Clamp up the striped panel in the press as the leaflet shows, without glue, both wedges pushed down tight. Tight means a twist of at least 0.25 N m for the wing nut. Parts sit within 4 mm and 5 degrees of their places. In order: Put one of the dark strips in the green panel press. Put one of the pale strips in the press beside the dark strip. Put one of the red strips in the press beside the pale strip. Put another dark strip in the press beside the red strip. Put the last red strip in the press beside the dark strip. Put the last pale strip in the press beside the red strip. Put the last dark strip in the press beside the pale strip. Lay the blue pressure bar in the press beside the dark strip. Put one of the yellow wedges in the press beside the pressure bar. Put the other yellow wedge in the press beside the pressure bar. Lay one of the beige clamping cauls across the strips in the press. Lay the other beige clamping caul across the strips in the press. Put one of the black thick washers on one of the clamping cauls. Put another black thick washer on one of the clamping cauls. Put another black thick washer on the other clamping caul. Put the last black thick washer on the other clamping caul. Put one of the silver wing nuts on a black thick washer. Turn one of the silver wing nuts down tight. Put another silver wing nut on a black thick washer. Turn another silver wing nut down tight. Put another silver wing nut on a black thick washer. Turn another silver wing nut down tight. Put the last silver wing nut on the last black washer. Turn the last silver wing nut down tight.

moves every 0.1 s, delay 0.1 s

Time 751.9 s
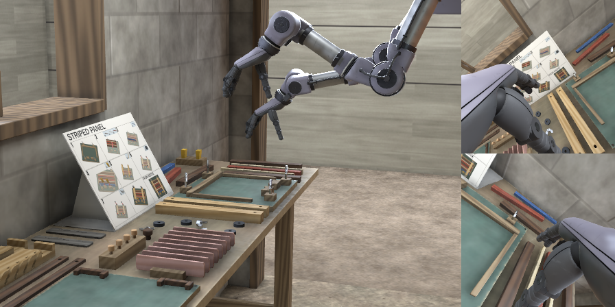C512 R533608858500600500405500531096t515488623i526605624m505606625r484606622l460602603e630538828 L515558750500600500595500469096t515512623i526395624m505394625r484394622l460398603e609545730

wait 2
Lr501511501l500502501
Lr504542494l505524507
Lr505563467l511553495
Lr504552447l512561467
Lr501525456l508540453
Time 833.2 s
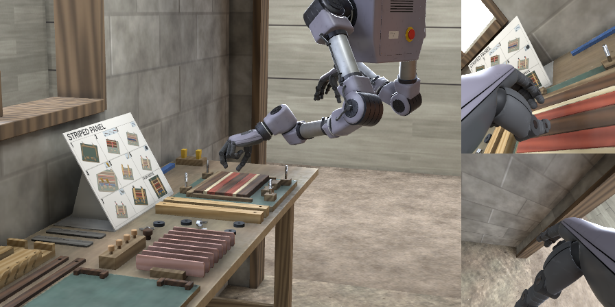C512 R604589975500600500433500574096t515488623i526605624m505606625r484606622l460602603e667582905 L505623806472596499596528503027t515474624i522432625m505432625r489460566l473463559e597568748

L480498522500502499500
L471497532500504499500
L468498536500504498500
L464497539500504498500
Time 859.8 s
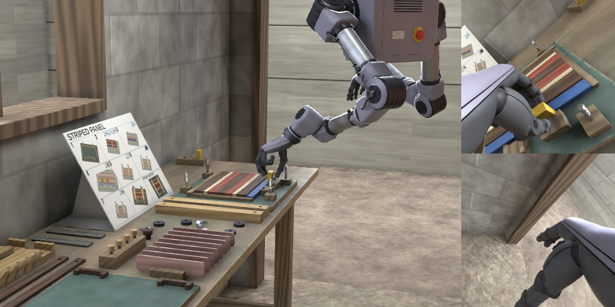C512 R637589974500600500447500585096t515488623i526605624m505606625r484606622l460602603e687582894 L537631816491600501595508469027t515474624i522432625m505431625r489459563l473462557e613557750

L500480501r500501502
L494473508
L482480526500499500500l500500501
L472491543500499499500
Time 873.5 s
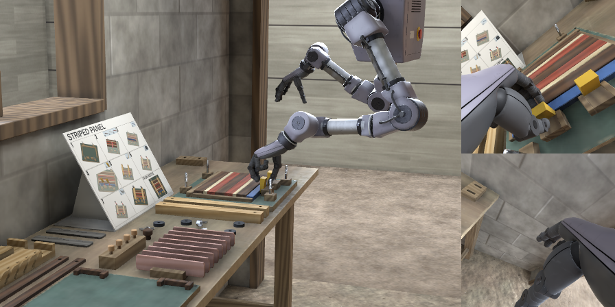C512 R565589965500600500412500547096t515488623i526605624m505606625r484606622l460602603e648582921 L530631795490599503595510470029t515474624i523430625m505430625r488459559l473461554e631573753

Lr500501505l500501504
hold
Ll500500502
L500493500r500500501l500500501
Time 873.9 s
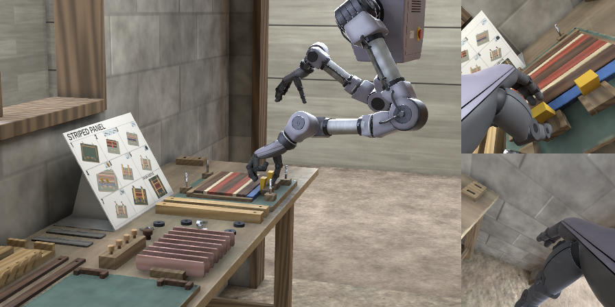C512 R565589965500600500412500547096t515488623i526605624m505606625r484606622l460602603e648582921 L530631795490599503595510470042t515481624i523424625m505425625r489459565l473462558e631573753

L500479500
L493474493500493500500
L480481478500480499500
L469490466500469498500
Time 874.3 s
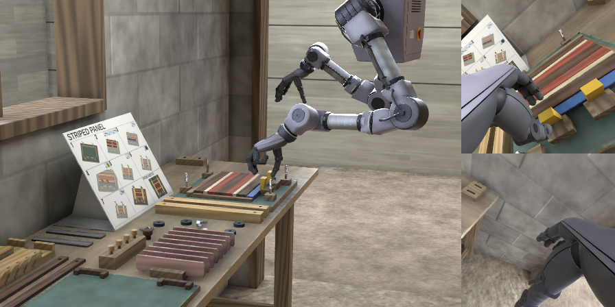C512 R565589965500600500412500547096t515488623i526605624m505606625r484606622l460602603e648582921 L529624794490599503596510474042t515482624i523424625m505425625r489460566l473462559e630572750

L465495461500465498500
L463497461500463498500
L463498460500462498500
L463499460500462498500
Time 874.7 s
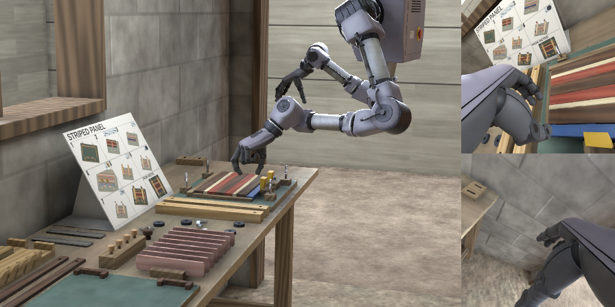C512 R565589965500600500412500547096t515488623i526605624m505606625r484606622l460602603e648582921 L515621778493600500597507523042t515482624i523424625m505425625r489459566l473462559e613573742

L464500460500463498500
L464502459500462498500
L464503460501463498500
L467505463501465498500
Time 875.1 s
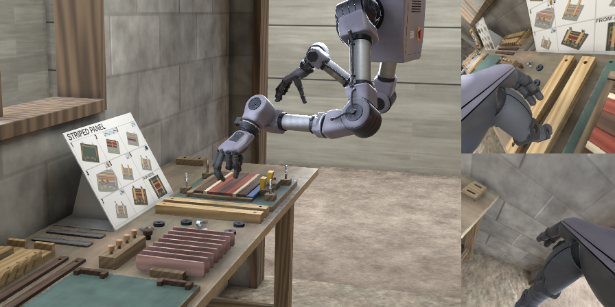C512 R565589965500600500412500547096t515488623i526605624m505606625r484606622l460602603e648582921 L499621760497600499570503572042t515482624i523424625m505425625r489459566l473462559e592574741

L472510468501470498500
L480517477500479499500
L491522489499490499500
L499520497
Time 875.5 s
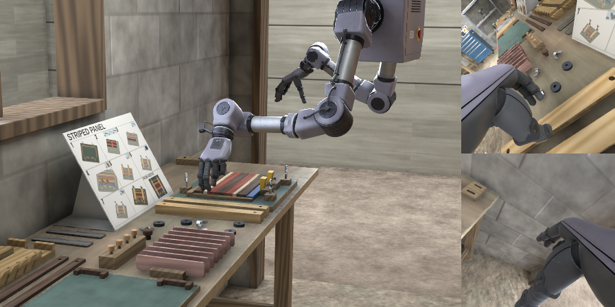C512 R565589965500600500412500547096t515488623i526605624m505606625r484606622l460602603e648582921 L487625747500600500533500594042t515482624i523424625m505425625r489459566l473462559e575574746

L500511500
L500503500
L500500500500500501500
hold
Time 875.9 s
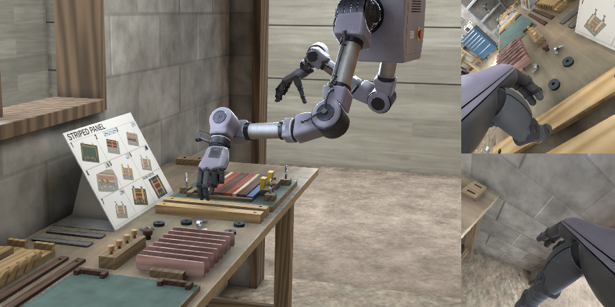C512 R565589965500600500412500547096t515488623i526605624m505606625r484606622l460602603e648582921 L487630746500600500531500595042t515482624i523424625m505425625r489459566l473462559e574576749

hold
L499509500
L500518500500499500500
L501522501
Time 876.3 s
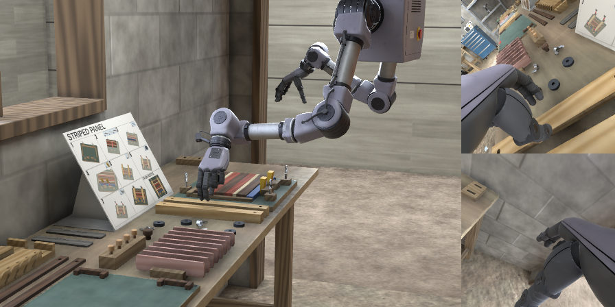C512 R565589965500600500412500547096t515488623i526605624m505606625r484606622l460602603e648582921 L486632746500600500531500595042t515482624i523424625m505425625r489459566l473462559e575576750

L501522501
L500518500
L500514500
L500507500500500500500
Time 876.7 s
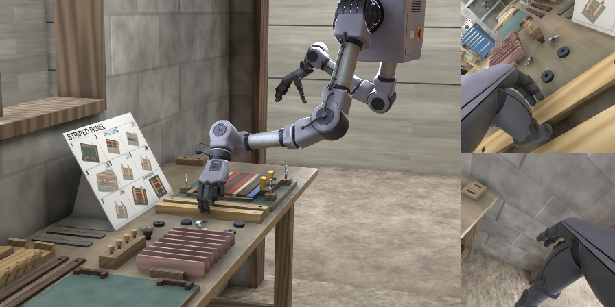C512 R565589965500600500412500547096t515488623i526605624m505606625r484606622l460602603e648582921 L487641746500600500530500595042t515482624i523424625m505425625r489459566l473462559e575579755

hold
hold
Lt500499500i500501500m500501500
Lt500496500i500504500m500504500
hold
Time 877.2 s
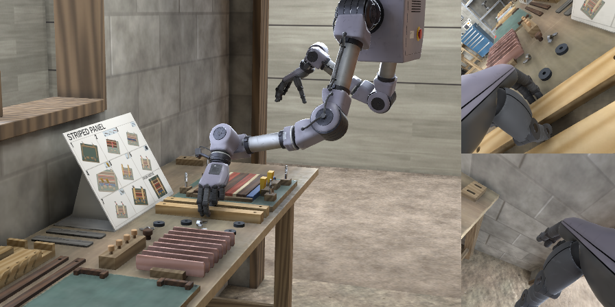C512 R565589965500600500412500547096t515488623i526605624m505606625r484606622l460602603e648582921 L487643746500600500530500595041t515481624i523425625m505425625r489459566l473462559e574579756

Lt500496500i500504500m500504500
Lt500497500i500503500m500504500
Lt500497500i500503500m500502500
Lt501496499i500501500m500502499
Lt502482496i499507499m500508497r500500498l500500498
Lt503469490i499514497m500515495r500500497
Lt504466487i499517495m500517493l500500497
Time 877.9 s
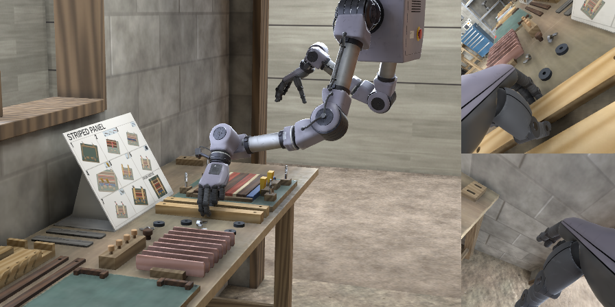C512 R565589965500600500412500547096t515488623i526605624m505606625r484606622l460602603e648582921 L487643746500600500530500595032t515477624i523429625m505429625r489459566l473462559e574579756

L500498499t504466487i499518495m500518493r500500497
L500486499t504466487i499518495m500519493r500500497l500500498
L500471500l500500498
L499457500r500500497l500500498
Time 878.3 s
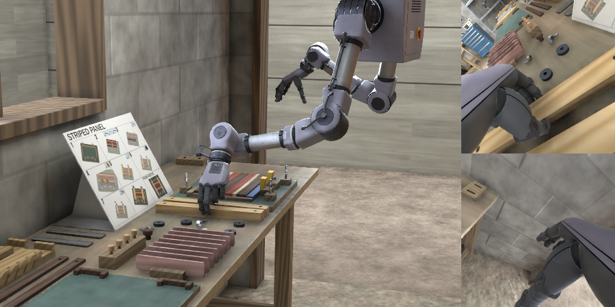C512 R565589965500600500412500547096t515488623i526605624m505606625r484606622l460602603e648582921 L487640746500600500530500595030t515475624i523430625m505430625r489459562l473462556e575578755

L500450503
L504454515m500518493r500499497l500499498
L509463530
L513478544
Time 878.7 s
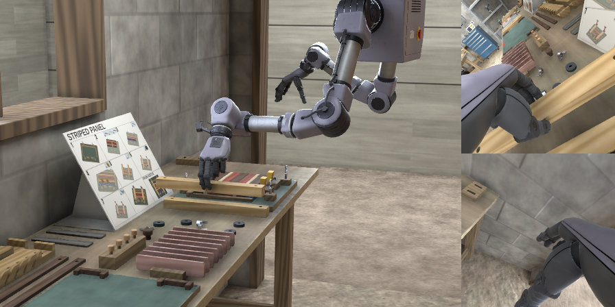C512 R565589965500600500412500547096t515488623i526605624m505606625r484606622l460602603e648582921 L488621749499600500530500595030t515475624i523430625m505430625r488459559l473462554e574574747

L515491551r500499498l500499498
L516498555
L516501554
L514502548
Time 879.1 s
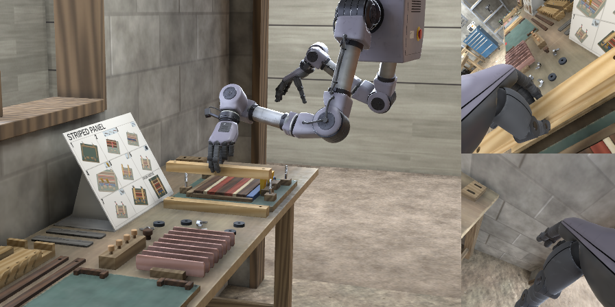C512 R565589965500600500412500547096t515488623i526605624m505606625r484606622l460602603e648582921 L494615769500600500530500595030t515475624i523430625m505430625r488458556l472461552e577583765

L512503540
L508508526
L505511515
L502508506
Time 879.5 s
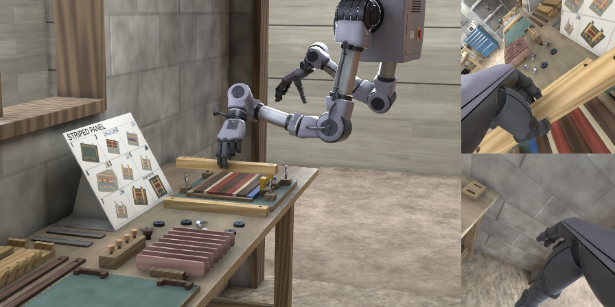C512 R565589965500600500412500547096t515488623i526605624m505606625r484606622l460602603e648582921 L499617787500600500530500595030t515475624i523430625m505430625r488458556l472460551e583588785

hold
hold
hold
L501501500
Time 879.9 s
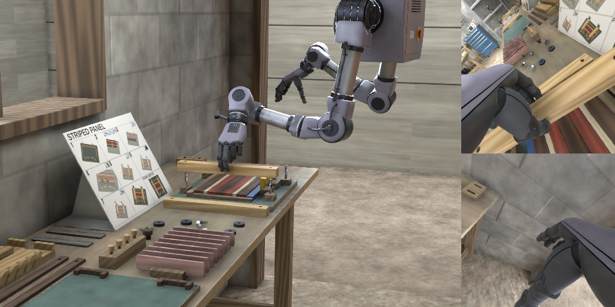C512 R565589965500600500412500547096t515488623i526605624m505606625r484606622l460602603e648582921 L500619788500600500530500595030t515475624i523430625m505430625r488458556l472460551e584588787

L501504500
L501504500
L500503499
L500503500500501500500
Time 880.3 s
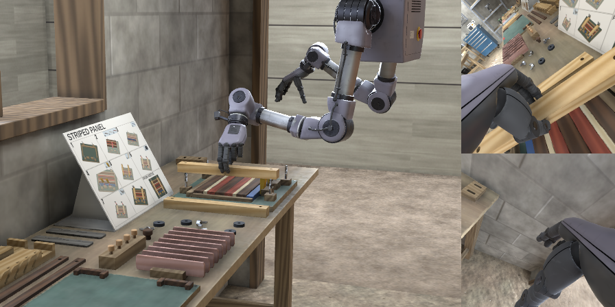C512 R565589965500600500412500547096t515488623i526605624m505606625r484606622l460602603e648582921 L500621788500600500530500595030t515475624i523430625m505430625r488458556l472460551e584588787

L500503500
L500503500
L500503500
L500502500
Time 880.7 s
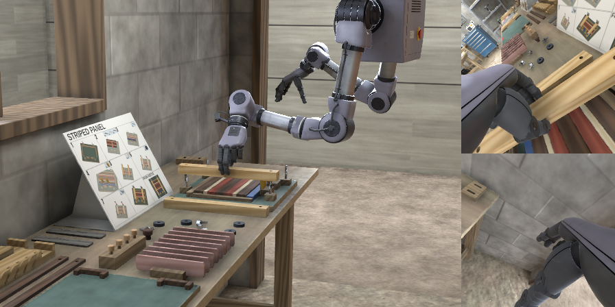C512 R565589965500600500412500547096t515488623i526605624m505606625r484606622l460602603e648582921 L500622788500600500531500595030t515475624i523430625m505430625r488458556l472460551e585588787

hold
hold
hold
L500507500
L500514500
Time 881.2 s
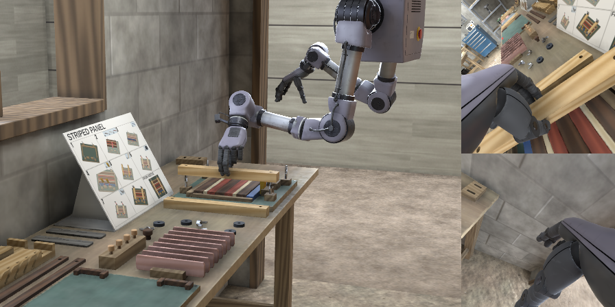C512 R565589965500600500412500547096t515488623i526605624m505606625r484606622l460602603e648582921 L500623788500600500531500595030t515475624i523430625m505430625r488458556l472460551e585588787

L500518500
L500518500
L500515500
L500511500
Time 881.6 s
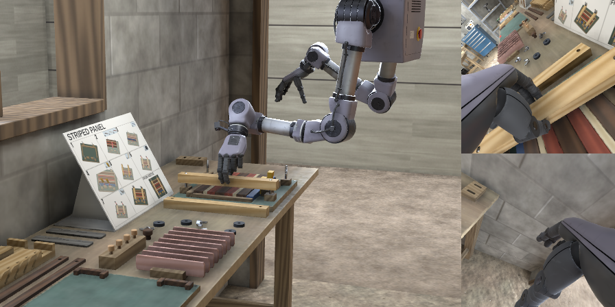C512 R565589965500600500412500547096t515488623i526605624m505606625r484606622l460602603e648582921 L500630788500600500531500595030t515475624i523430625m505430625r488458556l472460551e586588787

L500505500
hold
hold
L500500500t503473491i499514496m500514495l500499500
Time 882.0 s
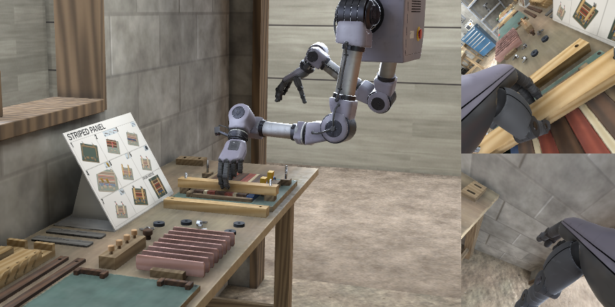C512 R565589965500600500412500547096t515488623i526605624m505606625r484606622l460602603e648582921 L500633788500600500531500595030t515475624i523430625m505430625r488458556l472460551e586588787

Lt501491498i500505499m500505499l500499500
Lt500501500i500499500m500499500l500501500
Ll500501500
Li500499500m500499500
Lt500500499i500499500m500499500
Lt500502500i500497500m500497500
Lt500506500i501495500m500495500r500501503l500501502
Lr500501505l500501504
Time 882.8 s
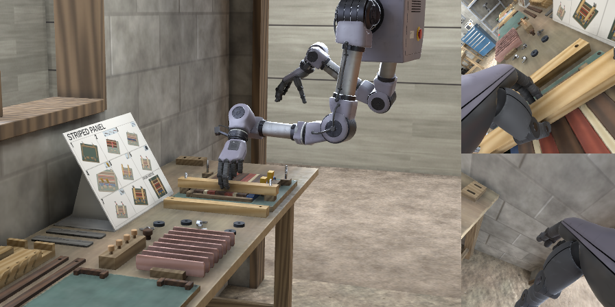C512 R565589965500600500412500547096t515488623i526605624m505606625r484606622l460602603e648582921 L500633788500600500531500595036t514478624i523428625m505427625r488458556l472461551e586588787

Lt500503500i500498500m500499500r500500506l500501505
L500498500i500501500r500501506l500501505
L500486500t501499500i500501500r500501505l500501504
L499474497r500501504l500500503
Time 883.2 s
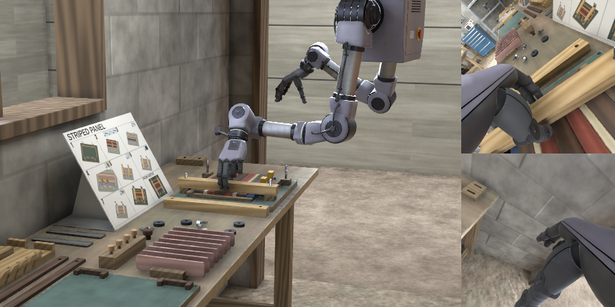C512 R565589965500600500412500547096t515488623i526605624m505606625r484606622l460602603e648582921 L500633788500600500531500595044t514483624i523424625m505424625r488459562l473462556e586588787

L494474482l500500502
L489482466
L486491454
L484498452
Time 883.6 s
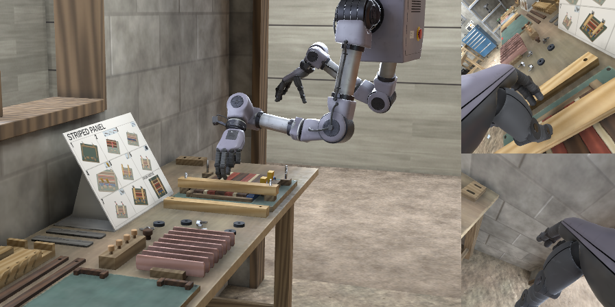C512 R565589965500600500412500547096t515488623i526605624m505606625r484606622l460602603e648582921 L498623781500600500531500595042t515482624i523425625m505425625r489460566l473462559e583587779

L486505456
L489511466
L494518482
L498520494
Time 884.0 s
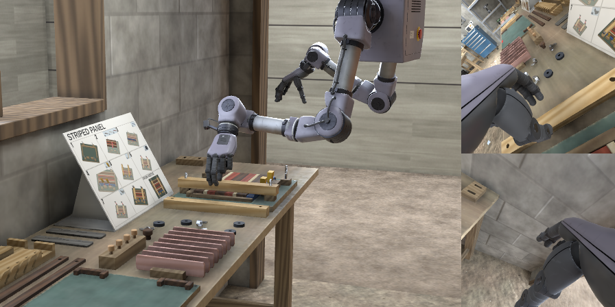C512 R565589965500600500412500547096t515488623i526605624m505606625r484606622l460602603e648582921 L492625762500600500531500595042t515482624i523425625m505425625r489460566l473462559e578582761

L501513500
L501505500
hold
hold
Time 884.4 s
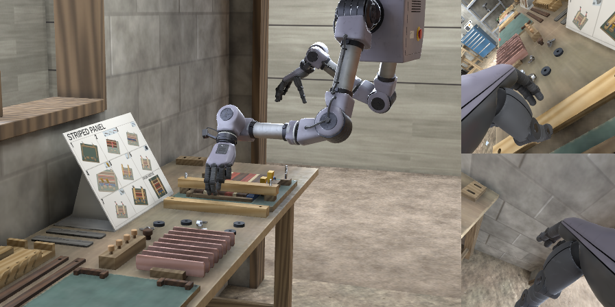C512 R565589965500600500412500547096t515488623i526605624m505606625r484606622l460602603e648582921 L492631761500600500531500595042t515482624i523425625m505425625r489460566l473462559e578582761

L500508501
L500517501
L500521501
L500522500
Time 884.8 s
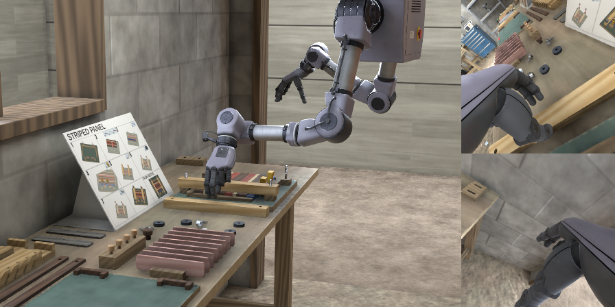C512 R565589965500600500412500547096t515488623i526605624m505606625r484606622l460602603e648582921 L491634761500600500531500595042t515482624i523425625m505425625r489460566l473462559e579582762

L500518500
L500512500
L500507500
hold
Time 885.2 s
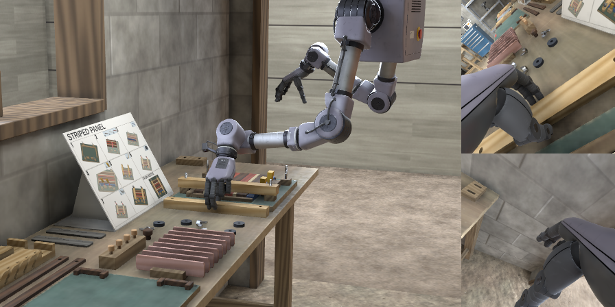C512 R565589965500600500412500547096t515488623i526605624m505606625r484606622l460602603e648582921 L491642761500600500531500595042t515482624i523425625m505425625r489460566l473462559e579583765

hold
hold
Lt500497500i500503500m500504500
Lt500496500i500505500m500505500
Lm500505500
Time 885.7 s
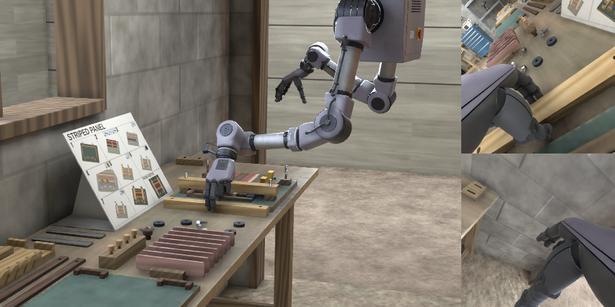C512 R565589965500600500412500547096t515488623i526605624m505606625r484606622l460602603e648582921 L491643761500600500531500595040t515481624i523426625m505427625r489460566l473462559e579584765

Lt500496500i500505500m500505500
Li500505500m500501500
Lt500501500i500501500
Lt501488498i500506499m500507498r500500499l500500499
Lt502474493i499512497m500514495r500500497l500500497
Lt503464487i499518495m500518493
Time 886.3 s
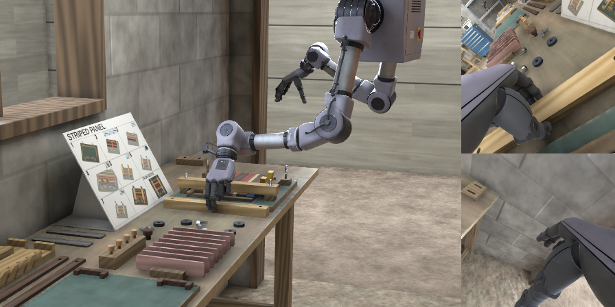C512 R565589965500600500412500547096t515488623i526605624m505606625r484606622l460602603e648582921 L491642761500600500531500595032t515478624i522431626m505431625r489459565l473462559e579584765

Li499517494r500500497
L500492500t504464486i498519494m500519492r500500497l500500498
L500477500l500500498
L500461500r500500497l500500498
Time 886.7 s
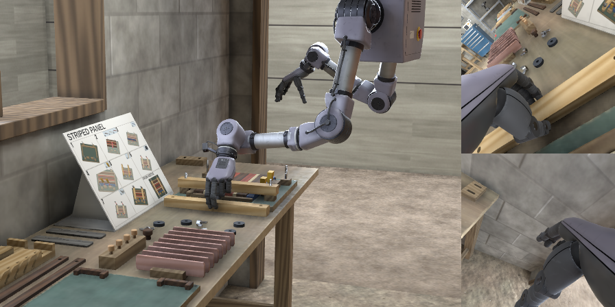C512 R565589965500600500412500547096t515488623i526605624m505606625r484606622l460602603e648582921 L492640761500600500531500595030t515476624i522431625m505431625r489459561l473462556e579583765

L500451500500501500500r500499497l500500498
L502451506500507500500
L504459515500518500500r500499497l500499498
L507475522500525499500
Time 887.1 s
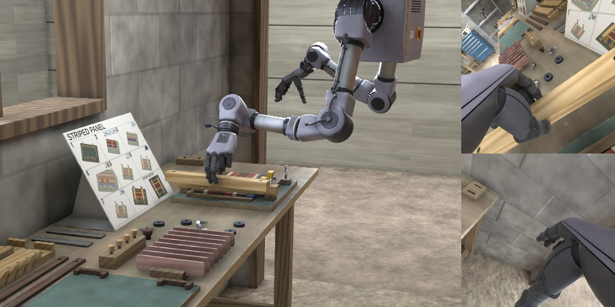C512 R565589965500600500412500547096t515488623i526605624m505606625r484606622l460602603e648582921 L492620763499600500538500592030t515476624i522431625m505431625r488459558l473462554e579581758

L508487524500528499500
L508494524500528500500r500499499l500499499
L508497524501528500500
L508499524501528500500
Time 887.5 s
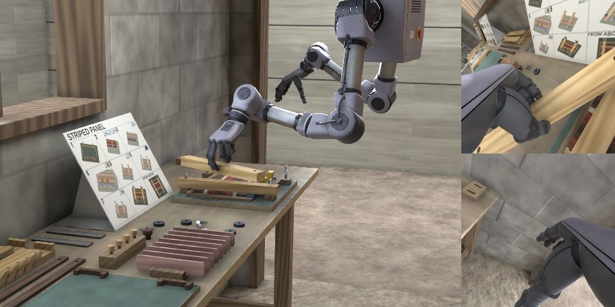C512 R565589965500600500412500547096t515488623i526605624m505606625r484606622l460602603e648582921 L496615773500600500573500569030t515476624i522431625m505431625r488458556l473461552e586582756

L508498524500529500500l500499499
L508498524501529500500
L508499525501529500500
L508499524501528500500
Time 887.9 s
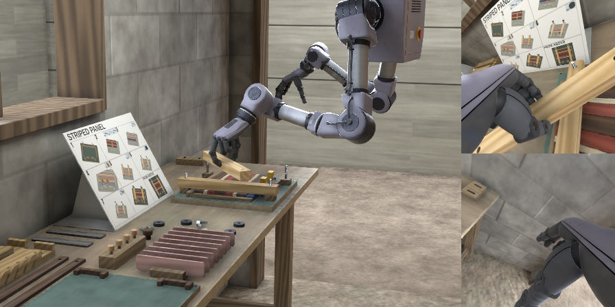C512 R565589965500600500412500547096t515488623i526605624m505606625r484606622l460602603e648582921 L499614784500600500595500531030t515476624i522431625m505431625r488457556l472460551e594581755

L508499525501528500500
L507498525501529500500
L507499524501529500500
L508499524501529500500
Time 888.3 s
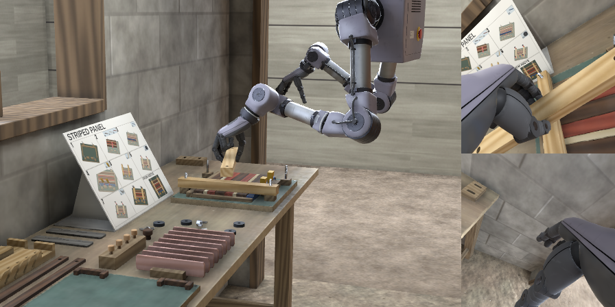C512 R565589965500600500412500547096t515488623i526605624m505606625r484606622l460602603e648582921 L503614795500600500599500488030t515476624i522431625m505431625r488457556l472460551e597581753

L508500524501528500500
L508500525501528500500
L507500525500529499500
L507500525500529499500
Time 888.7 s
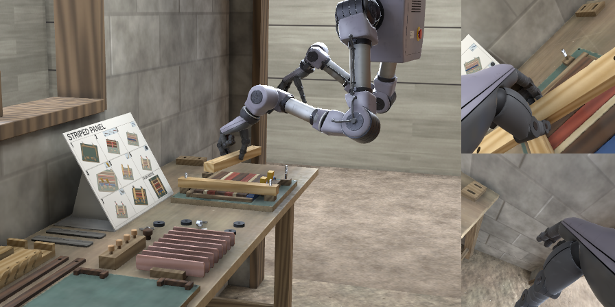C512 R565589965500600500412500547096t515488623i526605624m505606625r484606622l460602603e648582921 L506614805500600499585500448030t515476624i522431625m505431625r488457556l472460551e597581753

L508501525501529499500
L508501525501528499500
L508501524501528499500
L507501525501529499500
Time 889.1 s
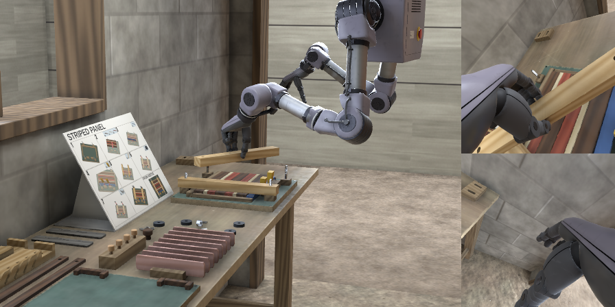C512 R565589965500600500412500547096t515488623i526605624m505606625r484606622l460602603e648582921 L510614816500600499556499417030t515476624i522431625m505431625r488457556l472460551e592582756

L507501525501529500500
L508501525501528500500
L508501525500528499500
L507501525500528499500
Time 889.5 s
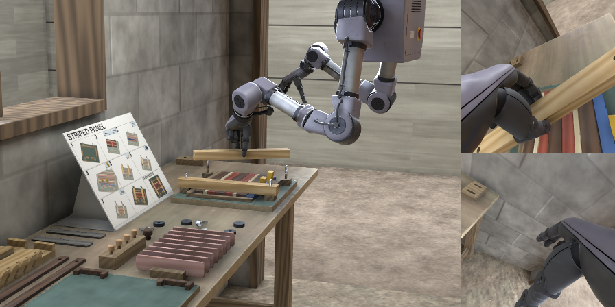C512 R565589965500600500412500547096t515488623i526605624m505606625r484606622l460602603e648582921 L514615827499600500515500401030t515476624i522431625m505431625r488457556l472460551e586585766

L507501525500529499500
L507504522500526499500
L506509516500519499500t506465486
L504509509500511500500
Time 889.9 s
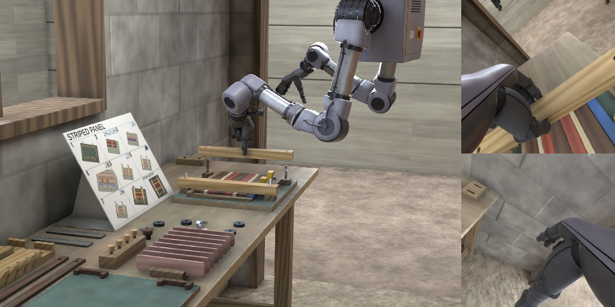C512 R565589965500600500412500547096t515488623i526605624m505606625r484606622l460602603e648582921 L517617837500600500476500403030t515476624i522431625m505431625r488457556l472460551e580587782

L501504504
hold
hold
hold
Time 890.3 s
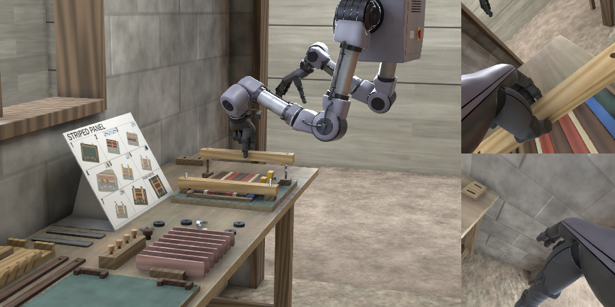C512 R565589965500600500412500547096t515488623i526605624m505606625r484606622l460602603e648582921 L517619838500600500469500405029t517476624i522431625m505432625r488457556l472460551e579587787

L500502499499502501500
L500505499499503502500
L500505500499502501500t503465486m500518493
L500503500
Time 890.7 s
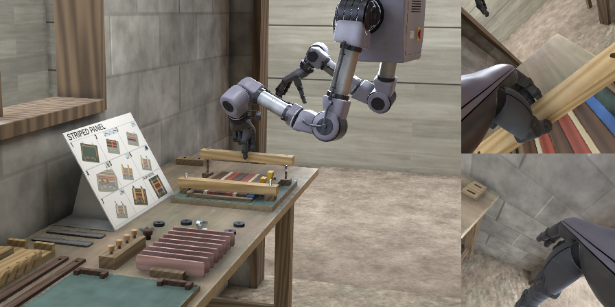C512 R565589965500600500412500547096t515488623i526605624m505606625r484606622l460602603e648582921 L517620838498600499467499406029t517476624i522431625m505432625r488457556l472460551e579587788

L500502500
L500503500
L500504500
L500503500
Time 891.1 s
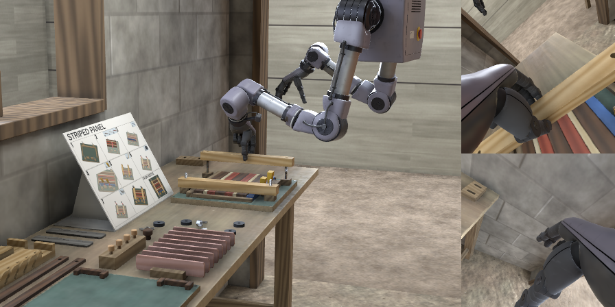C512 R565589965500600500412500547096t515488623i526605624m505606625r484606622l460602603e648582921 L517622838498600499467498406029t516476624i522431625m505432625r488457556l472460551e580587788

hold
hold
L500500500t502465486
hold
L500498500
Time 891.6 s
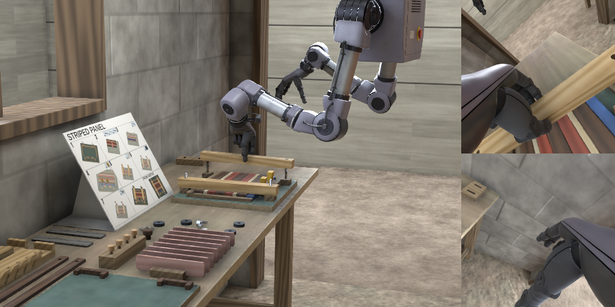C512 R565589965500600500412500547096t515488623i526605624m505606625r484606622l460602603e648582921 L517622838498600499467498406029t516476624i522431625m505431625r488457556l472460551e580587788

L500489500
L500481499
L499489499
L499501500
